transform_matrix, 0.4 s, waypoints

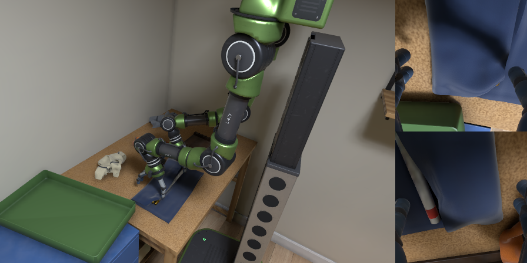R 383 -44 55, 9 -2 -100, 99 -13 9, 126, tips 0 -73 146, 12 72 146, -12 72 147. L 393 163 55, 14 -2 -99, -98 13 -14, 117, tips 0 68 146, 12 -67 146, -12 -67 147. Base. Camera -36 956 939, 25 -81 -52, -92 -37 13
right matrix: 0.134 0.987 0.093 0.383 0.991 -0.133 -0.016 -0.044 -0.003 0.094 -0.996 0.055; gripper: 0.126; thumb: 0.000 -0.073 0.146; index: 0.012 0.072 0.146; middle: -0.012 0.072 0.147
left matrix: -0.134 -0.982 0.136 0.393 -0.991 0.132 -0.022 0.163 0.004 -0.138 -0.990 0.055; gripper: 0.117; thumb: 0.000 0.068 0.146; index: 0.012 -0.067 0.146; middle: -0.012 -0.067 0.147
base: 0.000 0.000 0.000

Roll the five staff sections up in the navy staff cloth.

right matrix: 0.134 0.990 0.032 0.388 0.991 -0.134 -0.010 -0.044 -0.005 0.033 -0.999 0.040
left matrix: -0.134 -0.989 0.066 0.391 -0.991 0.133 -0.015 0.164 0.006 -0.068 -0.998 0.038; gripper: 0.118; thumb: 0.000 0.068 0.145
